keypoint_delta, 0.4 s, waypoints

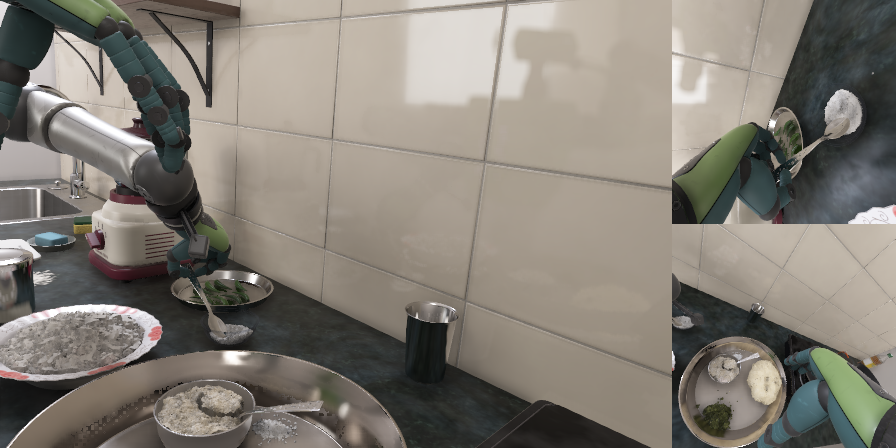R -176 46 364, 0 100 0, 93 0 36, 96, tips 15 -12 123, 21 106 124, 4 106 125, -13 107 122, -28 104 102. L -217 290 788, -44 83 34, -72 -9 -69, 2, tips 18 -33 107, 19 -58 108, 6 -44 68, -9 -41 61, -21 -40 55. Camera 374, 2 23 97, 100 -7 0

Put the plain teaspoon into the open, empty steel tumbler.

R500500500 L477512517545528470539526463t500496498i501505498m500500500r500500500l500500500
